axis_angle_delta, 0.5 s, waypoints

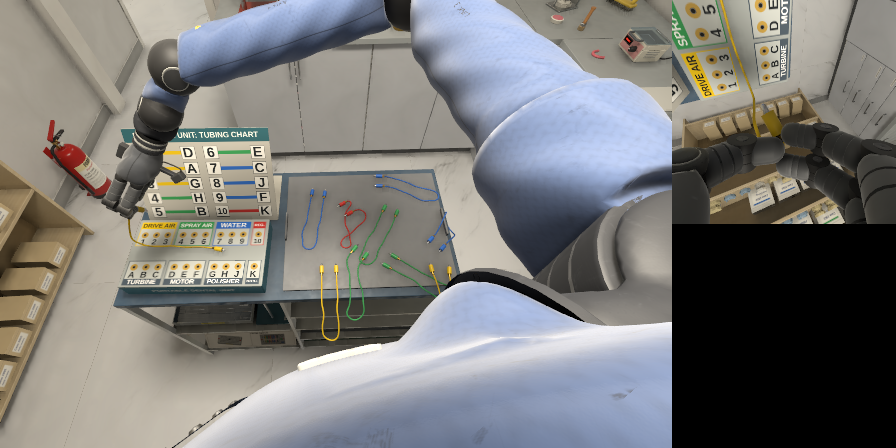R 705 225 292, -5 65 -76, -82 41 40, 0, tips 0 -11 159, 15 7 160, -15 4 160. Base. Head -25 58. Camera 121 -33 900, 47 -22 -85, -43 -90 0

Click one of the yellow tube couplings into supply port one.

position: 9.0 8.4 -13.2; rotation: 0.59 -0.74 -0.32 11.8; thumb: 0.0 1.2 -0.8; index: 0.0 -1.0 -0.6; middle: 0.0 -0.9 -0.6
base: 0.0 0.0 0.0
head: 0.1 0.0
